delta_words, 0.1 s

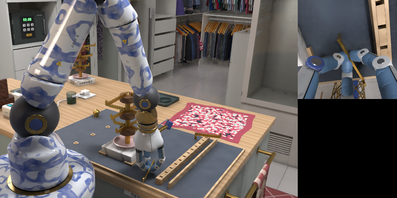R 17 535 868, 6 98 19, 23 17 -96, 0, tips 0 -6 146, 9 6 147, -6 3 145. Base. Camera 572, 1 34 94, 100 -3 0

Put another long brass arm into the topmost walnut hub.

R right 1 up 19 tipaway 0 open 25t500521486i472483477m526486478 B500500500
